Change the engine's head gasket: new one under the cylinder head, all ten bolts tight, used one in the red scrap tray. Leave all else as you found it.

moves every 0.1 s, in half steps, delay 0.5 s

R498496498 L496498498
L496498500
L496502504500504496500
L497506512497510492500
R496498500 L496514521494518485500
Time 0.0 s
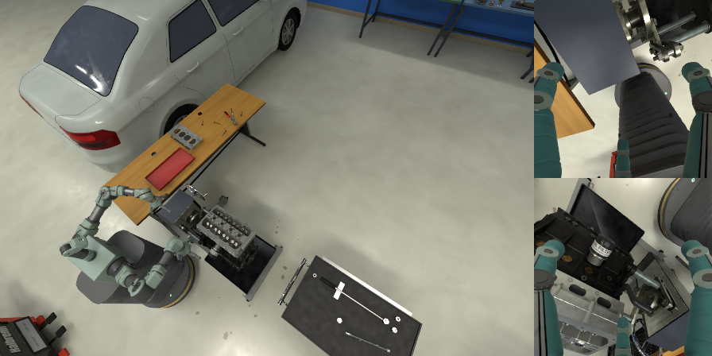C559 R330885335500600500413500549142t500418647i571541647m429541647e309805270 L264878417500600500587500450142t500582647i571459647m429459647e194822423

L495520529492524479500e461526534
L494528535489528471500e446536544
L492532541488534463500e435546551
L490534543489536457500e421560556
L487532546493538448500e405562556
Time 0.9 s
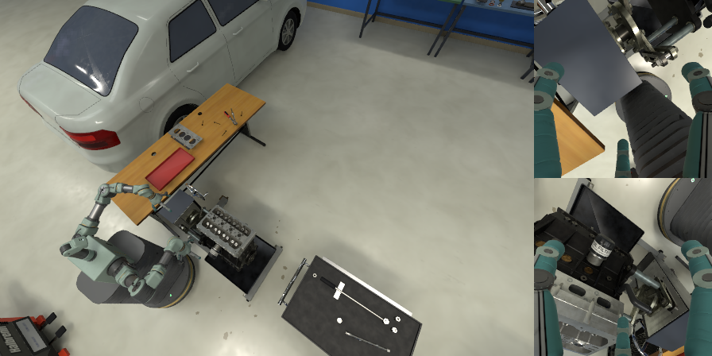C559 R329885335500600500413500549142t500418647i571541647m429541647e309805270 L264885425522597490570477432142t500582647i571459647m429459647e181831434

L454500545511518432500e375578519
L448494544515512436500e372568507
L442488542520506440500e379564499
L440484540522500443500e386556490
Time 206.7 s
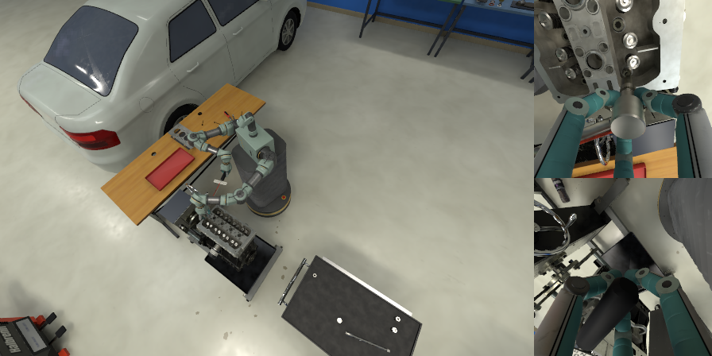C559 R375901498479597487595517473004t500490647i509505646m491505646e328824534 L348883401490599490473488404015t500523645i511495646m490496645e423837415

R498494500 L496494502t499465479
R498492500m501495498 L498492502t499465479
R500492498 L498492500t499466479
R500494498 L500492500t499466479
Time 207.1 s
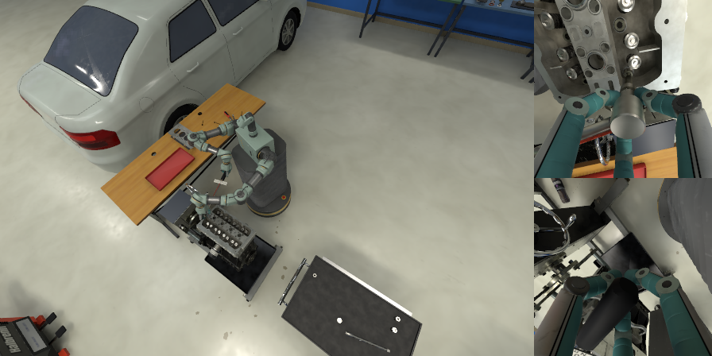C559 R375901498479597487595517473005t500490647i509505646m491506647e328824535 L348884401491599491473488404015t500523645i511495646m490496645e423838415

R502496500 L502494500t499466479
R504500502 L504498502t499466479
R502504502t500502499m499495499 L502500504t499466479
R502504502 L502504502t499466479
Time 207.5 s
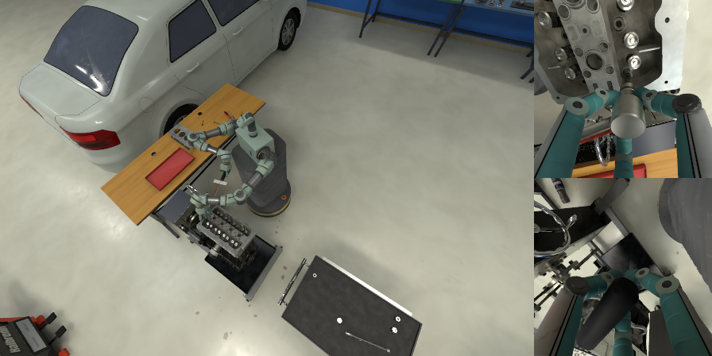C559 R375901498479597487595517473005t500490647i509505646m491506647e327824535 L348884401491599491473489404015t500523645i511495646m490496645e422838415

R502502502 Lt499466479
Rm499495499 Lt499466479
Lt499466479
R500496502m499495499 Lt499466479
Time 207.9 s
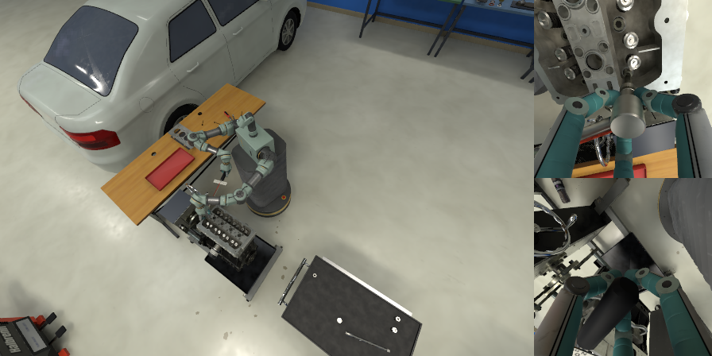C559 R375902498479597487595517473004t500490647i509505646m492506646e328824535 L348884401491599491473489404015t500523645i511495646m490496645e422838415

Lt499466479
R496496502500500500500 L500498504500500500500t499466479
R481494508500494500500t500503498 L500498504500494498500t499466479
R461492512500490500500 L498498504500488498500t499466479
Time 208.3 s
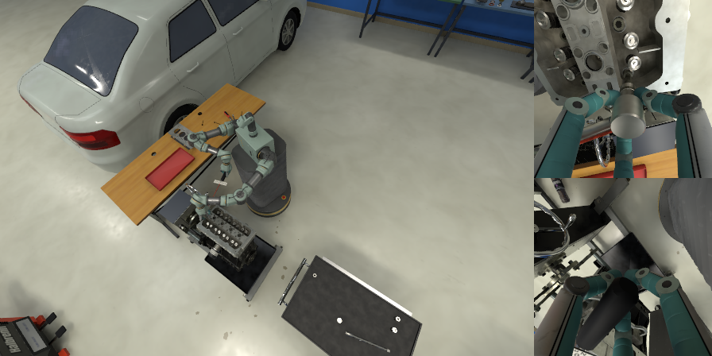C559 R375903498479597487595517473004t500490647i509505646m491505646e328825534 L348885401491599491473488404015t500523645i511495646m490496645e423838415

R443490516500486500500m499495500 L496498502500484496500t499466479
R435490517500484502500 L496498502500482496500t499466479
R427490516500482502500t500499501e463528590 L496498502502482498500t499466479
R419490514500482502500t500498501m502486497e464536596 L496498502502480500500t499466479
R409490514502482502500t500498501m503480496 L498498500502478500500t499466479i475523476
R401488512500482502500m504477495 L498498500502476500500t499466479
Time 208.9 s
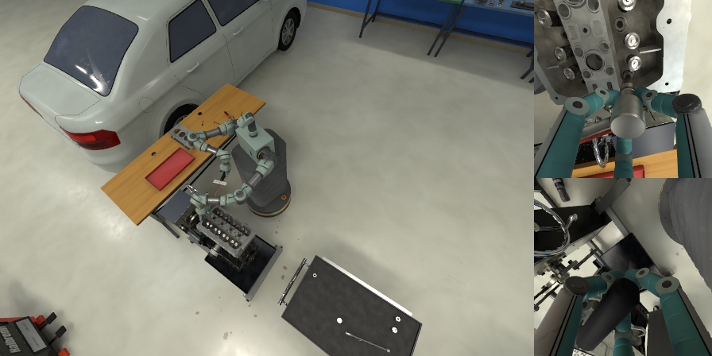C559 R372902499479597486596517477004t500492645i509505646m491508647e324826541 L347885401492599490477489403015t500523645i511496646m491496645e421838416

R396488509500480502500t500499501m505475495 L498498500502476502500
R392486503500480502500i499500501m505474494 L500498500502476504500
R389484499500478504500m505474493 L500498500502474504500
R385482496500476504500m505475493 L500498500502472504500
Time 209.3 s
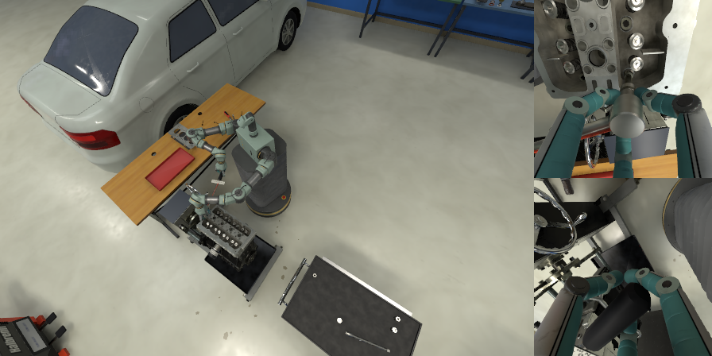C559 R363901500480597485598518488012t500491646i509505646m489520649e320829550 L347885401493599490486490401015t500523645i512496646m491496645e419837418

R380480490500474504500m504477493 L498498500502470504500
R378478485502472504500i500500499m502477493 L498498500502470504500
R377476479502472504500 L498498500502470504500
R380474472500472504500m501483494 L500498500504470504500t499466479i474523476m530525468
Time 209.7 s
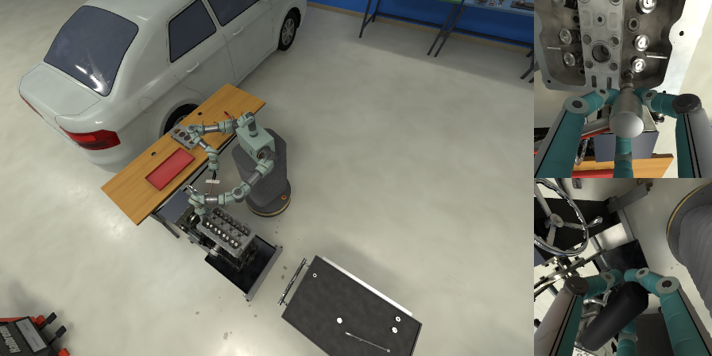C559 R348900502481597484598520501009t500490647i509505647m491515648e316834566 L347885401494599491500491400015t500523645i512496646m492496645e419836418

R382474468500472504500t500503499m501486495 L500498500505470506500
R388474463501470506500t500504498m500487495 L500498500503470506500
R393474459503470506500t500506497m499488496 L500498500503470506500
R397472454501470506500 L500498500502470504500
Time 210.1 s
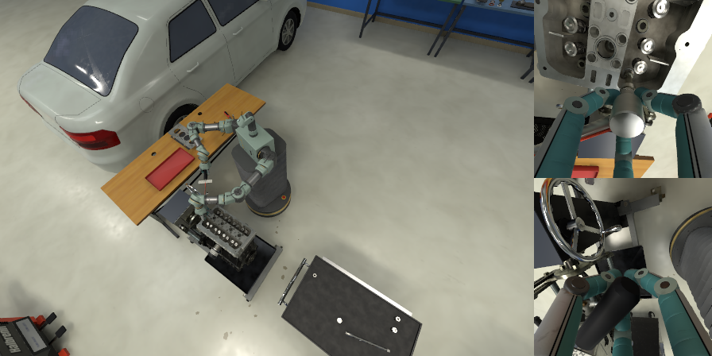C559 R329898500481597483596522518003t500489647i508505647m493502646e315838576 L346885401493599491518492402015t500523645i512496646m492496645e419836418

R400472448500472504500t500508497m499493498 L500498500503470506500
R408472447500472504500t500508497m499494498 L498498500502472504500
R429476455500478504500t500509496m499495498 L500498500502478504500
R452478467500484504500t500509496m498493498 L500498500502486502500
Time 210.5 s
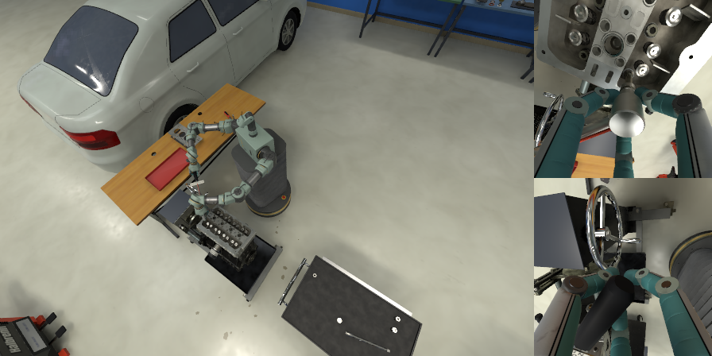C559 R309896495482597482590523536006t500486648i509505646m492498645e315840576 L346885400492599491537495407015t500524645i512495646m492497645e420835417

R470484481498492504500m498494499 L500498502502492502500t499465479i473523475m529524469
R483486488498496502500t500508496m498494499 L500498502500496502500
R496488498t500508497m498495500 L502496504498500504500
R507486505498504500500t500508497m499495500 L505494506497504506500
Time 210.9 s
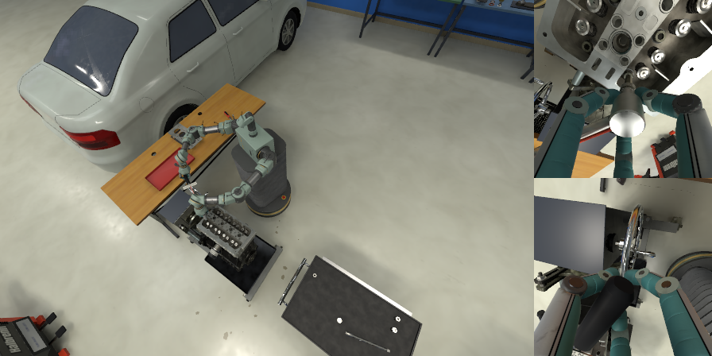C559 R290892485484597480580524554005t500487648i509505646m491499645e316842564 L346885400492599491555497417015t500524645i512496646m492497645e420834417

R511482509t500508497m499496500 L507488507e510492495
R511476509m500496499 L507482507
R509468507m501496499 L507474507498502502500
R511464509 L507470507
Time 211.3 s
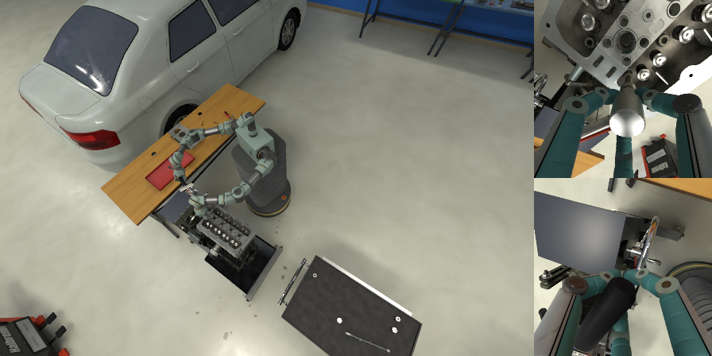C559 R284891481484597480576525559004t500489647i509505646m490501645e317842560 L346885400492599491561498420015t500524645i512496646m492497645e421834417

R522462518498508498500 L507464507498506500500
R537468528498512498500t500505497 L507458507498512500500
R552470539498518498500 L507456507498518498500t499465479m529524470
R563474544498520496500t500504497 L507458507498520498500
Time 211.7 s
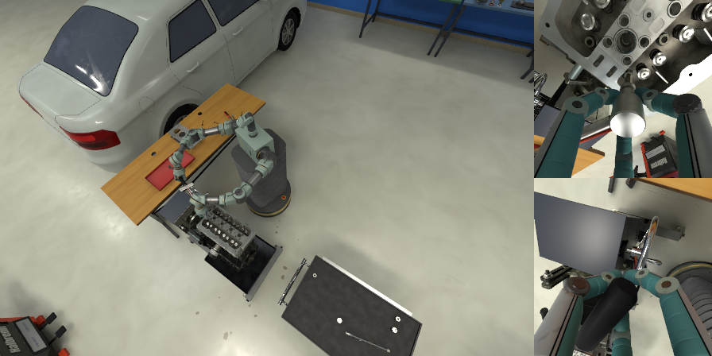C559 R285890482483596480577526559004t500491647i509505646m490504647e317842561 L346884400489599490560499420015t500524645i512496646m491497645e423832416

R575476546498522496500t500503498m501494498 L507460507498522496500
R583480548497524494500 L509464507498524496500
R596486548497528494500 L509470507498528496500
R605494547497530494500t500503499 L509476505498530496500
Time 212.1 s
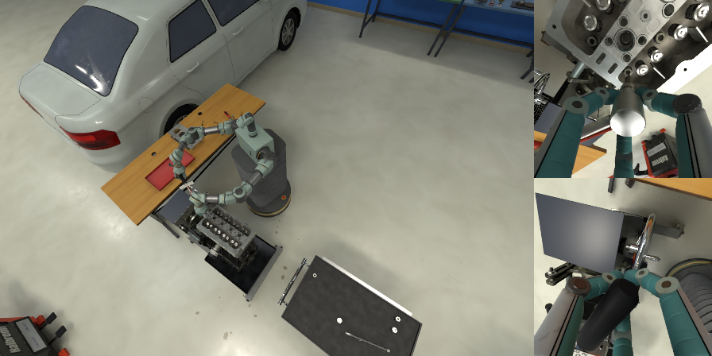C559 R289884485483596479579526555003t500492646i509505646m491505647e316838567 L346878401489599490556498418015t500524645i512496646m491497645e424829416

R617502544497534494500t500502499 L506484503498534496500
R625510541497536494500 L506490503497536494500
R632514534497538492500t500502499 L506494503497536494500
R634514528497538492500 L506496503495536494500
